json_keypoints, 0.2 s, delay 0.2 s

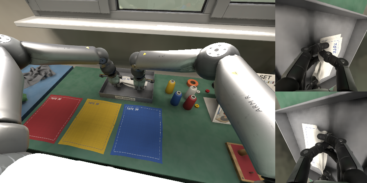R 663 82 842, 44 0 -90, -90 0 -44, 0, tips 0 12 137, 23 -1 142, 0 24 147, -23 8 143. L 664 252 841, 43 0 -90, 90 1 43, 0, tips 0 4 140, 23 11 141, 0 -14 147, -23 -6 144. Base. Camera 133 16 1373, 65 11 -75, 16 -99 0
{"right": {"points": [610.4, 82.1, 950.2, 672.4, 81.5, 846.9, 654.4, 81.5, 838.1], "thumb": [0.0, 12.2, 137.5], "index": [23.0, -1.1, 142.2], "middle": [0.0, 23.7, 146.8], "ring": [-23.0, 7.8, 143.3]}, "left": {"points": [611.4, 251.8, 949.1, 672.5, 252.4, 845.4, 654.5, 252.2, 836.7], "thumb": [0.0, 3.8, 140.5], "index": [23.0, 11.3, 140.9], "middle": [0.0, -13.7, 147.2], "ring": [-23.0, -6.1, 143.8]}, "base": [0.0, 0.0, 0.000]}

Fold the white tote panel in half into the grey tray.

{"right": {"points": [600.3, 82.2, 943.6, 660.2, 81.1, 839.2, 642.1, 81.1, 830.7], "thumb": [0.0, 18.0, 132.8], "index": [23.0, -0.3, 142.3], "middle": [0.0, 9.9, 142.3], "ring": [-23.0, 6.6, 142.8]}, "left": {"points": [600.2, 251.9, 941.9, 660.0, 252.2, 837.3, 641.8, 252.1, 828.9], "thumb": [0.0, -7.0, 134.9], "index": [23.0, 11.4, 140.9], "middle": [0.0, 1.4, 141.3], "ring": [-23.0, -1.8, 141.7]}, "base": [-0.1, -0.2, 0.000]}
